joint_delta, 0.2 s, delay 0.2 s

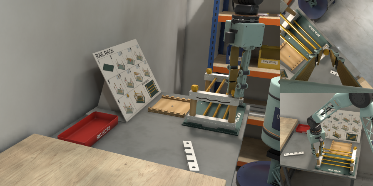R joints 3 22 115 0 42 28, 666 -36 972, 0 0 -100, 51 86 0, 36. Torso joints 14. Base. Camera 1700 452 1316, -69 -65 -32, -69 72 3

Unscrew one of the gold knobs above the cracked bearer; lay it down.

R500500500499501883500 B500500500
